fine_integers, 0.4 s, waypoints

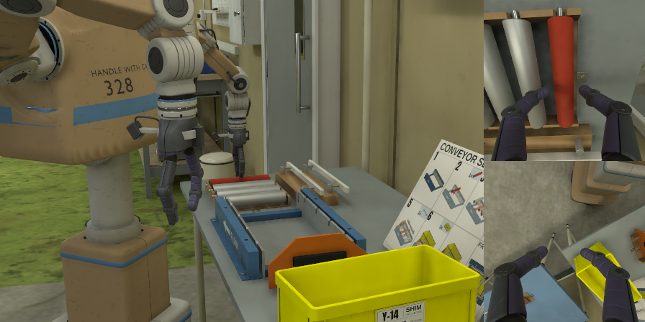R 387 -293 295, 0 0 -100, -8 100 0, 50, tips 0 -34 146, 0 33 146. L -33 705 64, 0 0 -100, -63 78 0, 44, tips 0 30 146, 0 -30 147. Base. Camera 915 -1106 613, -45 86 -24, 89 45 -3
38661,-29305,29542,1335,-31383,-20,4988,0,-3378,14579,0,3270,14638,-3340,70510,6442,-10498,29574,60,4377,0,3045,14616,0,-2992,14658,0,0,0

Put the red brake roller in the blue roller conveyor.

38618,-29257,29530,1335,-31381,-23,5048,0,-3405,14583,0,3308,14644,-3382,70424,2761,-10623,29598,-40,4326,0,3023,14630,0,-2994,14706,31,6,-7
